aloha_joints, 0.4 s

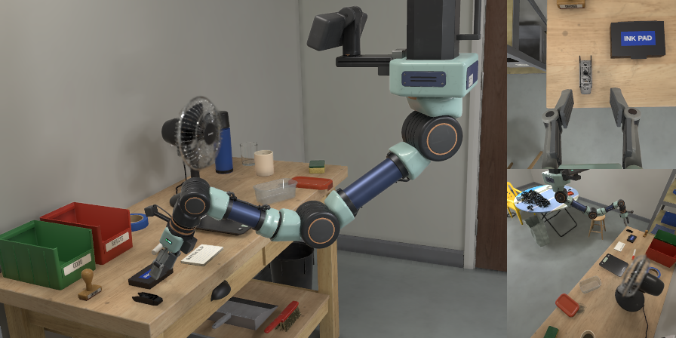R joints -38 51 66 -18 -91 33, 578 363 917, 51 1 -86, 2 -100 0, 50. Torso joints 167. Base. Camera -328 1492 1574, 47 -84 -28, -88 -47 -6
[-0.667, 0.885, 1.157, -0.317, -1.597, 0.567, 0.52, 0.167, 0.000, 0.000, 0.000]

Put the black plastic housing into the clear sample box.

[-0.649, 0.963, 0.805, -0.320, -1.324, 0.641, 0.49, 0.167, 0.000, 0.000, 0.000]
